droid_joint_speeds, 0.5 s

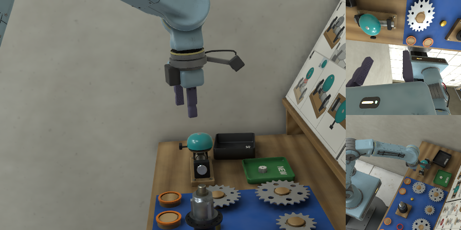R joints -43 20 -12 100 -11 70 172, 451 273 180, 0 6 -100, 29 -96 -5, 72. Torso joints 437. Camera 440 -597 440, -3 96 -29, 100 0 -8

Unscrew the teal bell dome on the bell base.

[-0.69, 0.27, -0.88, -0.17, 0.35, 0.18, 0.02, 0.00, -0.001]
